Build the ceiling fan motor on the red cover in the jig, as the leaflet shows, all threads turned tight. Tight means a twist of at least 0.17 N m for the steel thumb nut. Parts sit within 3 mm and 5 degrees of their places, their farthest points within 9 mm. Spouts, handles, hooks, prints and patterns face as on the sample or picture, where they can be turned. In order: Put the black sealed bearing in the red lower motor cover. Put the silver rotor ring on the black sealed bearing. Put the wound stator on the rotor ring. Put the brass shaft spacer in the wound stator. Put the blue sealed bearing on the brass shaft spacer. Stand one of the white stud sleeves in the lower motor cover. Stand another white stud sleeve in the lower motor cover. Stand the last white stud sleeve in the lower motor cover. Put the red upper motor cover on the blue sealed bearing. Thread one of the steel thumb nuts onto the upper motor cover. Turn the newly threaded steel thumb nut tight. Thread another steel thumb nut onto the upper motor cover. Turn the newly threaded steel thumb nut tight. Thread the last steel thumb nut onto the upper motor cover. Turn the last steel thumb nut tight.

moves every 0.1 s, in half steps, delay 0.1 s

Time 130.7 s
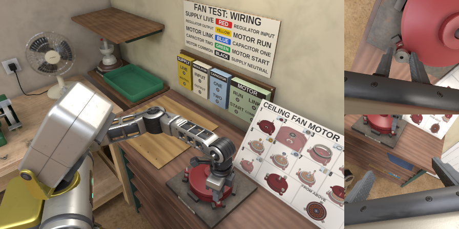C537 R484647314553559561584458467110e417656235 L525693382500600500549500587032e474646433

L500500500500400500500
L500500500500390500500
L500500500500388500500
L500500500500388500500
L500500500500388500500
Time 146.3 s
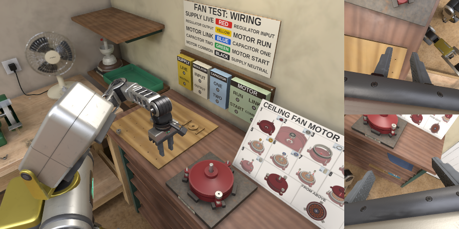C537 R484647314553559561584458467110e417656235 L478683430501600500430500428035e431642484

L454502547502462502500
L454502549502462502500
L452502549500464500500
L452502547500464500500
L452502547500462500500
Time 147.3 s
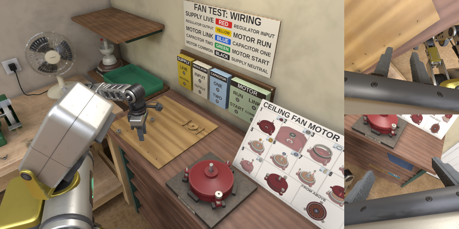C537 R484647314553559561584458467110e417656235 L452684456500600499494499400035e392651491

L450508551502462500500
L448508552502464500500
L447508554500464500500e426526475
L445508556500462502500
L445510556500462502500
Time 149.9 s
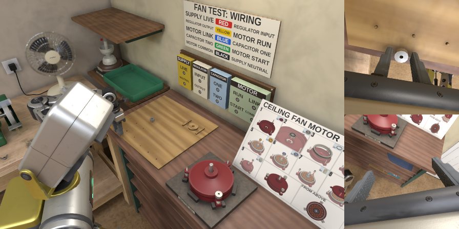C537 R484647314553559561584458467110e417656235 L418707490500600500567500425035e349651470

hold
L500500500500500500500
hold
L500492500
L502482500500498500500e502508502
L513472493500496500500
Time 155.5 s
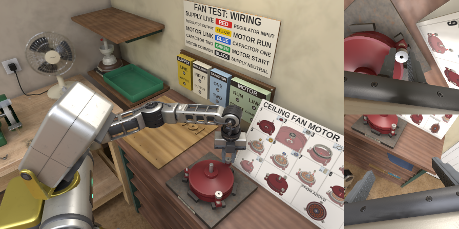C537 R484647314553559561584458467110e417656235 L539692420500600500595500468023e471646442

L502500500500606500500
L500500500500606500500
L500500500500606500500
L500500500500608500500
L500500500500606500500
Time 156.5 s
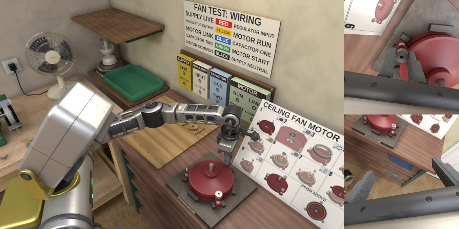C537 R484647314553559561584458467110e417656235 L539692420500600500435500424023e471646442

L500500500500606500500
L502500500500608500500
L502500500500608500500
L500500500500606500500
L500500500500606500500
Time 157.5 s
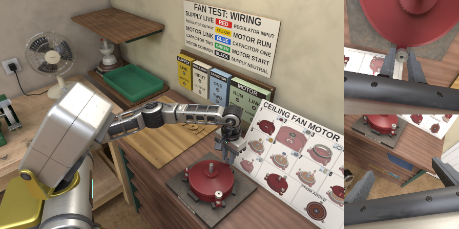C537 R484647314553559561584458467110e417656235 L539692420500600500455500589023e471646441

L500500500500600500500
L500500500500564500500
hold
L502500500500504500500
hold
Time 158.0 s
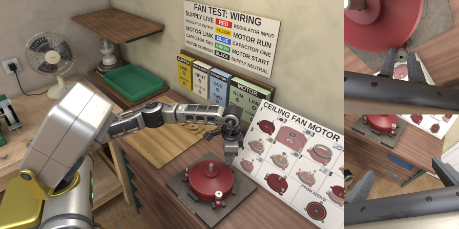C537 R484647314553559561584458467110e417656235 L539692420500600500510500599023e471646441

hold
L500502500500500500510
L500502500500500500509
L500500500500492500500
L500500500500454500500
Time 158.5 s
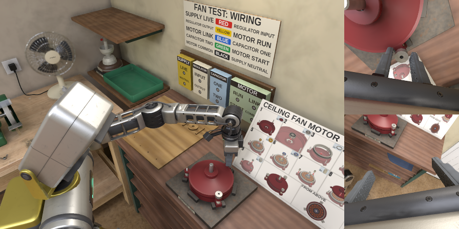C537 R484647314553559561584458467110e417656235 L540692421500600500510500599032e471646441

L500500500500412500500
L500500500500392500500
L500500500500390500500
L500500500500390500500
L500500500500388500500
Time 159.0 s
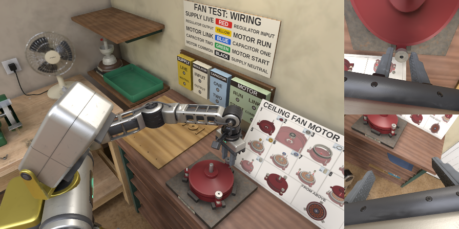C537 R484647314553559561584458467110e417656235 L540692421500600500434500575032e471646441

L500500500500388500500
L500500500500388500500
L500500500500388500500
L500500500500388500500
L500500500500388500500
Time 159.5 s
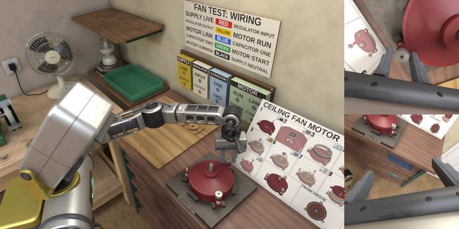C537 R484647314553559561584458467110e417656235 L540692421500600500402500481032e471646441

L500500500500388500500
L500500500500390500500
L500500500502390500500
L500500500502388500500
L500500500500388500500
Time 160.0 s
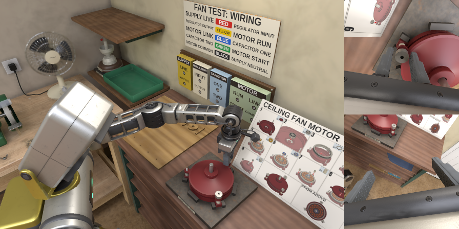C537 R484647314553559561584458467110e417656235 L540692421500600500465500406032e471646441

L500500500500388498500
L500500500500388500500
L500500500500388500500
L500500500500388500500
L500500500500388500500
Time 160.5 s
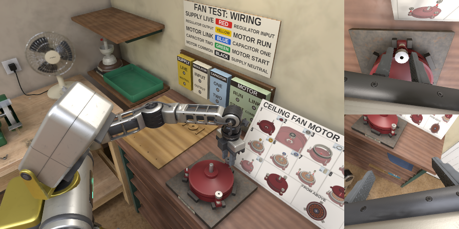C537 R484647314553559561584458467110e417656235 L540692420500600500562500422032e471646442

L500500500500388500500
L500500500500390500500
L500500500500390500500
L500500500500388500500
L500500500500388500500
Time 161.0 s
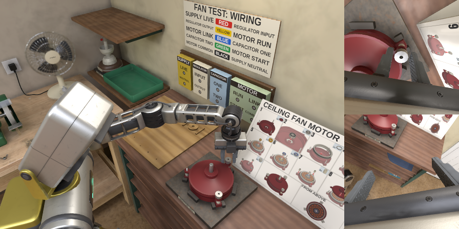C537 R484647314553559561584458467110e417656235 L540692421500600500599500513032e471646442

L500500500500388500500
L500500500500396500500
L500500500500434500500
hold
L500500500500496500500
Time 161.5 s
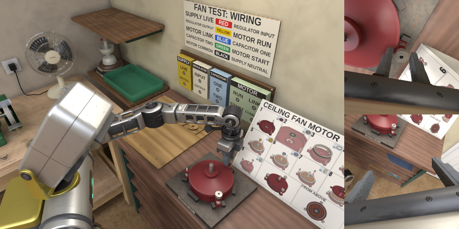C537 R484647314553559561584458467110e417656235 L540692421500600500559500581032e471646442

L500500500500500500468
hold
hold
hold
L500500500500508500500
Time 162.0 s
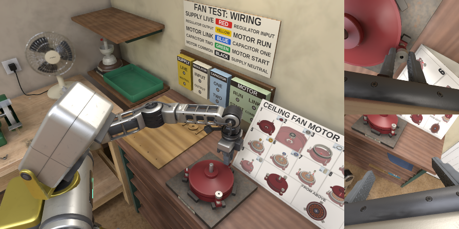C537 R484647314553559561584458467110e417656235 L540692420500600500559500581023e471646442

L500500500500546500500
L500500500500586500500
L500500502500606500500
L500500502500612500500
L500500502500612500500
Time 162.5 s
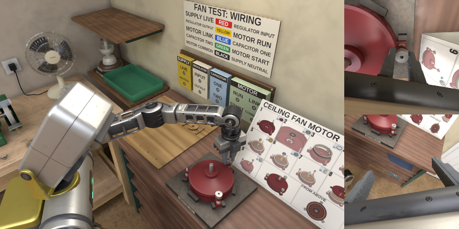C537 R484647314553559561584458467110e417656235 L539692420500600500598500520023e471646442

L500500502500610500500
L502500502500612500500
L502500502500612500500
L502500502500612500500
L502500502500612500500
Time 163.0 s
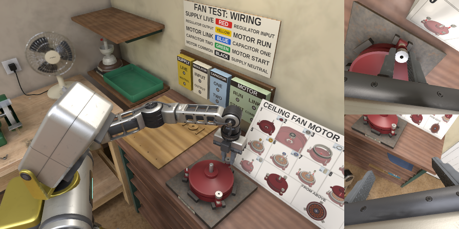C537 R484647314553559561584458467110e417656235 L539692420500600500568500427023e471646442

L502500500500612500500
L502500500500610500500
L502500500500610500500
L502500500500612500500
L502500500500612500500
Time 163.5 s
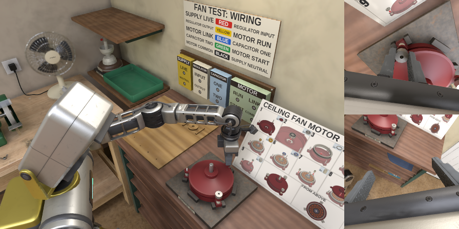C537 R484647314553559561584458467110e417656235 L539692421500600500473500404023e471646441

L502500500500612500500
L502500500500612500500
L502500500500612500500
L502500500500612500500
L502500500500612500500
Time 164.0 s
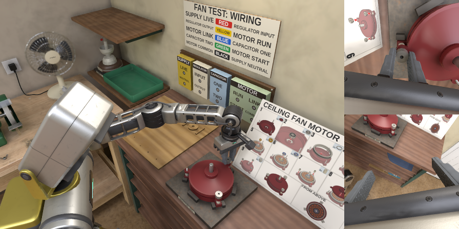C537 R484647314553559561584458467110e417656235 L539693421500600500404500474023e471646441

L502500500500612500500
L500500500500612500500
L500500500500612500500
L500500500500612500500
L500500500500612500500
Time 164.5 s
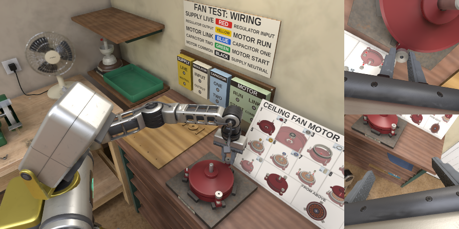C537 R484647314553559561584458467110e417656235 L540693421500600500428500569023e471646441

L500500500500612500500
L500500500500612500500
L500500500500604500500
L500500500500566500500
hold
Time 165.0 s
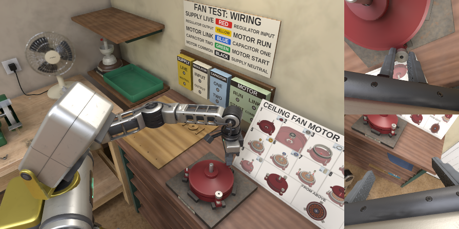C537 R484647314553559561584458467110e417656235 L540693420500600500509500600023e471646441

hold
L500500500500500500500
L500500500500500500510
L500500500500500500509
L500500500500492500500
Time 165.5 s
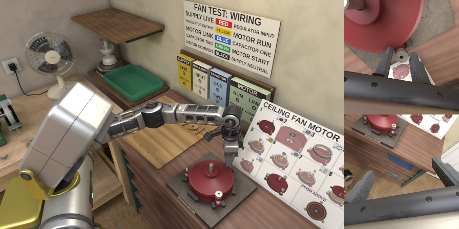C537 R484647314553559561584458467110e417656235 L540693421500600500510500599032e471646441

L500500500500454500500
L500500500500414500500
L500500500500394500500
L500500500500388500500
L500500500500388500500
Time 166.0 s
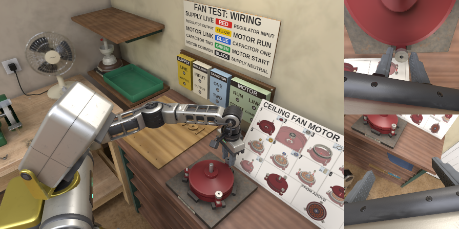C537 R484647314553559561584458467110e417656235 L540693421500600500441500581032e471646441

L500500500500388500500
L500500500500388500500
L500500500500388500500
L500500498500390498500
L500500498500390498500
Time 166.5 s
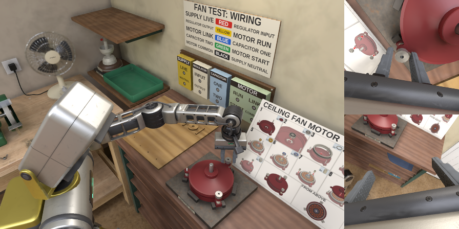C537 R484647314553559561584458467110e417656235 L540693420500600500400500491032e471646441

L500500500500388500500
L500500502500388500500
L500500500500388500500
L500500500500388500500
L500500500500388500500
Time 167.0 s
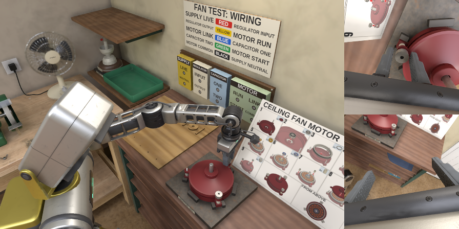C537 R484647314553559561584458467110e417656235 L540693421500600500456500410032e471646441

L500500500500388500500
L500500500500388500500
L500500500500388500500
L500500500500390500500
L500500500500390500500
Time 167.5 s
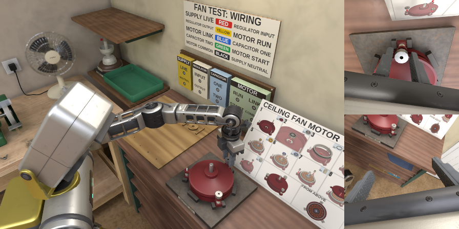C537 R484647314553559561584458467110e417656235 L540693421500600500554500416032e471646441

L500500500500388500500
L500500500500388500500
L500500500500388500500
L500500500502388500500
L500500500502388500500
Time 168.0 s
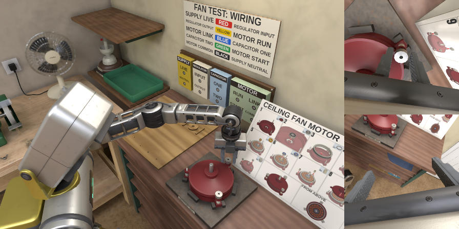C537 R484647314553559561584458467110e417656235 L540693421500600500600500503032e471646441

L500500500500388500500
L500500500500388500500
L500500500500396500500
L498500500500434500500
hold
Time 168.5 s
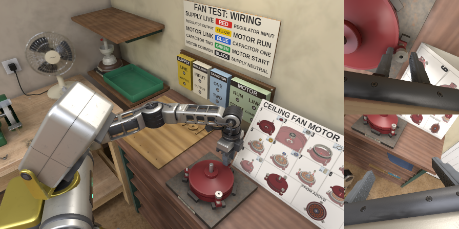C537 R484647314553559561584458467110e417656235 L540693421500600500560500580032e471646441

L500500500
L502500500500500500468
hold
hold
hold
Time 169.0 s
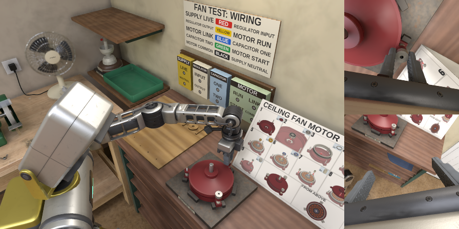C537 R484647314553559561584458467110e417656235 L540693420500600500558500581023e471646441

L500500500500508500500
L500500500500546500500
L500500500500588500500
L500500500500608500500
L500500500500610500500
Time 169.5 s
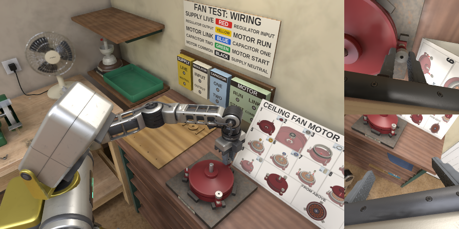C537 R484647314553559561584458467110e417656235 L540693420500600500592500540023e471646441

L500500500500612500500
L500500502500612500500
L500500502500612500500
L500500500500612500500
L502500500500612500500
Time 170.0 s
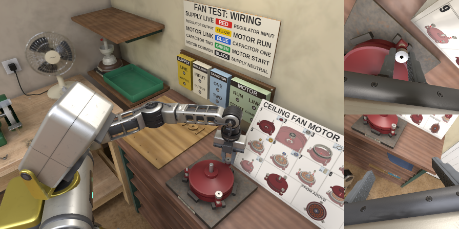C537 R484647314553559561584458467110e417656235 L539693420500600500582500442023e471646442

L502500500500612500500
L502500500500612500500
L502500500500612500500
L502500500500612500500
L502500500500612500500
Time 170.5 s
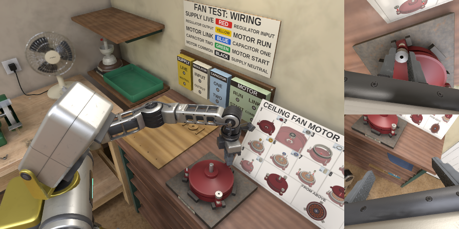C537 R484647314553559561584458467110e417656235 L539693421500600500493500400023e471646442

L502500500500612500500
L502500500500612500500
L502500500500610500500
L502500500500610500500
L502500500500612500500
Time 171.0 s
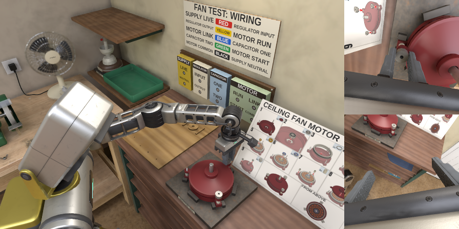C537 R484647314553559561584458467110e417656235 L539693421500600500411500454023e471646442

L500500500500612500500
L500500500500612500500
L500500500502612500500
L500500500502612500500
L500500500500612500500
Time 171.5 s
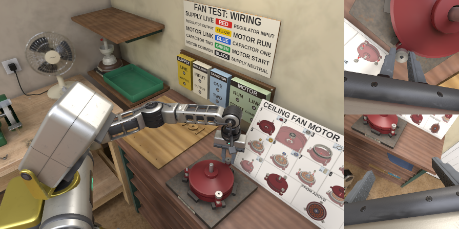C537 R484647314553559561584458467110e417656235 L540693421500600500415500553023e471646442

L500500500500612500500
L500500500500612500500
L500500500500612500500
L500500500500604500500
L500500500500566500500
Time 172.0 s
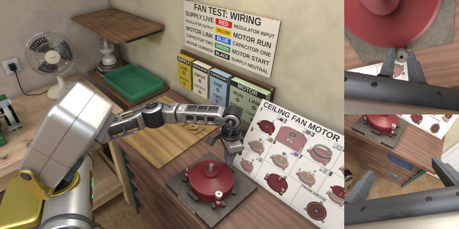C537 R484647314553559561584458467110e417656235 L540693420500600500500500600023e471646441

L500500500500526500500
hold
hold
L500500500500500500510
L500500500500500500509
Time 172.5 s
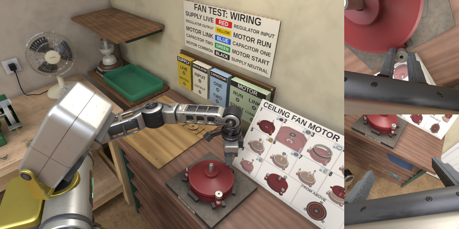C537 R484647314553559561584458467110e417656235 L540693421500600500511500599033e471646441

hold
hold
L500500500500492500500
L500500500500454500500
L500500500500412500500
L500500500500392500500
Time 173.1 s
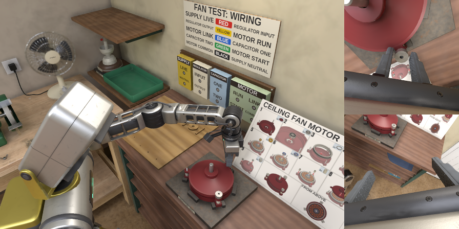C537 R484647314553559561584458467110e417656235 L540693421500600500488500599032e471646441

L500500500500388500500
L500500500500388500500
L500500500500390500500
L500500500500390500500
L500500500500388500500
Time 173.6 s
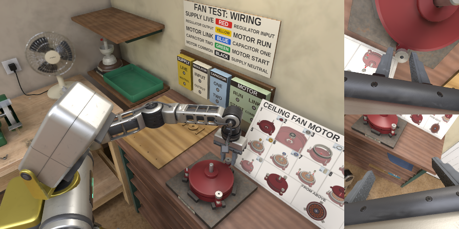C537 R484647314553559561584458467110e417656235 L540693420500600500409500542032e471646441

L500500500500388500500
L500500500500388500500
L500500500500388500500
L500500500500388500500
L500500500500388500500
